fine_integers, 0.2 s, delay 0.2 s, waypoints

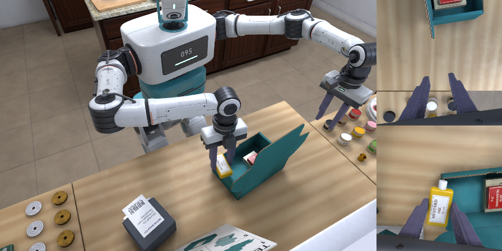R 494 -105 120, 10 -4 -99, 28 96 -1, 45. L 599 267 186, 0 0 -100, -100 2 0, 40. Base. Camera 802 -448 826, -54 37 -75, 58 82 -1
49399,-10515,12046,4232,30119,-335,4549,59937,26703,18645,-21984,22428,44,4000,0,0,0

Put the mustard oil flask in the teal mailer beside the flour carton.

52827,-3236,11705,423,30393,19,4145,59881,26664,18621,-21990,22435,36,4000,0,-23,-9
